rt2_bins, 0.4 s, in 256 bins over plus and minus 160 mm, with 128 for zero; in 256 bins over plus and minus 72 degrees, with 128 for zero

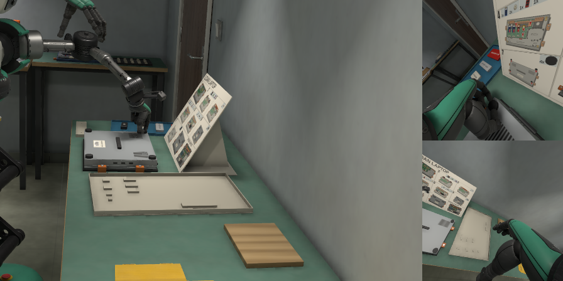R 438 -196 443, 0 0 -100, 100 0 0, 96, tips 15 -12 123, 21 106 124, 4 106 125, -13 107 122, -28 104 102. L 550 282 39, 0 0 -100, -12 -99 0, 9, tips 17 -30 106, 18 -64 107, 7 -44 68, -9 -40 60, -20 -40 54. Base. Camera 895 -1899 658, -4 96 -27, 99 6 8

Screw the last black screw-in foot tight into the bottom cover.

0 128 128 128 128 128 128 0 128 128 128 128 128 128 128 128 128 128 128 128 128 128 128 129 130 129 127 128 45 255 128 128 128 128 128 128 128 128 125 128 128 127 128 128 127 128 128 128
